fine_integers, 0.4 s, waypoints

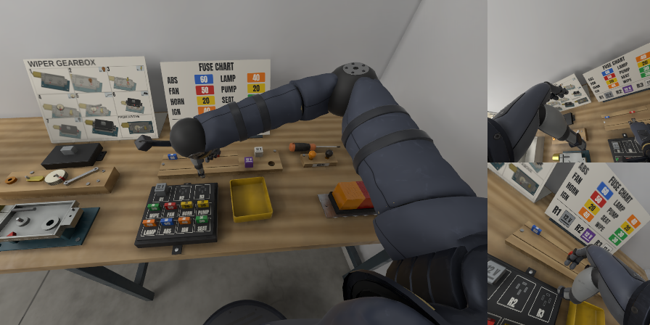R 520 -44 86, 1 1 -100, 95 -30 0, 44, tips 15 17 124, 24 76 125, 7 76 125, -10 41 63, -22 40 57. L 587 60 524, 0 0 -100, -100 0 0, 96, tips 15 12 123, 21 -106 124, 4 -106 125, -13 -107 122, -28 -104 102. Base. Head -20 47. Camera 125 -27 507, 64 -23 -73, -34 -94 0
52021,-4386,8632,-25338,-18532,-151,4420,1499,1684,12418,2412,7632,12524,680,7577,12495,-1013,4141,6267,-2172,4016,5671,58682,5963,52350,22209,-22204,3,9600,1507,1198,12309,2108,-10564,12424,399,-10618,12530,-1253,-10691,12154,-2813,-10437,10222,0,0,0,-3497,8209

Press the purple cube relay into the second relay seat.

53306,-18849,7341,-25539,-18307,-74,4420,1464,1716,12418,2386,7620,12526,602,7625,12494,-1009,4036,6541,-2135,3876,5984,58707,5945,52334,22211,-22208,-2,9600,1507,1198,12309,2108,-10564,12424,399,-10618,12530,-1253,-10691,12154,-2813,-10437,10222,9,0,5,-3499,8203
